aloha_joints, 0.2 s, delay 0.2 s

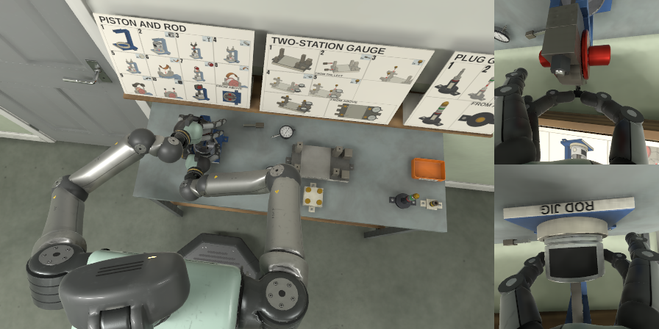R joints 64 5 -122 87 -5 -82 36, 561 59 56, 87 0 -50, 0 100 0, 77, tips 0 -52 145, 23 78 145, 0 43 145, -23 77 145. L joints 39 30 -48 116 -59 -67 12, 599 54 225, 72 -20 -67, 26 97 0, 7, tips 0 14 129, 23 -78 145, 0 -10 131, -23 -78 145. Torso joints 849. Base. Camera 156 -157 1307, 27 3 -96, 12 -99 0
[0.677, 0.518, -0.831, 2.018, -1.024, -1.176, 0.214, 0.05, 0.000, 0.014, 0.129, 0.023, -0.078, 0.145, 0.000, -0.010, 0.131, -0.023, -0.078, 0.145, 1.115, 0.079, -2.121, 1.525, -0.081, -1.429, 0.627, 0.61, 0.000, -0.052, 0.145, 0.023, 0.078, 0.145, 0.000, 0.043, 0.145, -0.023, 0.077, 0.145, 0.849, 0.000, 0.000, 0.000]

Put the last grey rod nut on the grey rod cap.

[0.690, 0.570, -0.902, 2.052, -0.874, -1.179, 0.144, 0.00, 0.000, 0.009, 0.127, 0.023, -0.078, 0.145, 0.000, -0.002, 0.127, -0.023, -0.078, 0.145, 1.116, 0.080, -2.120, 1.528, -0.081, -1.432, 0.626, 0.49, 0.000, -0.038, 0.144, 0.023, 0.078, 0.145, 0.000, 0.023, 0.142, -0.023, 0.078, 0.145, 0.850, 0.000, 0.000, 0.000]
